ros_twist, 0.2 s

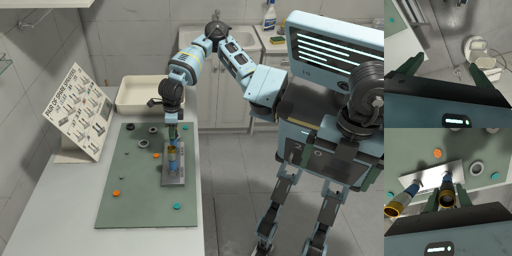R 204 -558 136, 0 -1 -100, -86 -51 1, 40. L 431 23 450, 0 0 -100, 0 100 0, 110. Base. Camera 931 -19 912, -65 -40 -64, -52 85 0

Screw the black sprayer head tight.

right_twist: {linear: {x: 0.000, y: 0.000, z: 0.000}, angular: {x: 0.00, y: -0.01, z: 0.08}}
right_gripper: {position: 0.030}
left_twist: {linear: {x: 0.000, y: 0.000, z: 0.000}, angular: {x: 0.00, y: 0.00, z: 0.00}}
left_gripper: {position: 0.110}
cmd_vel: {linear: {x: 0.000, y: 0.000}, angular: {z: 0.00}}
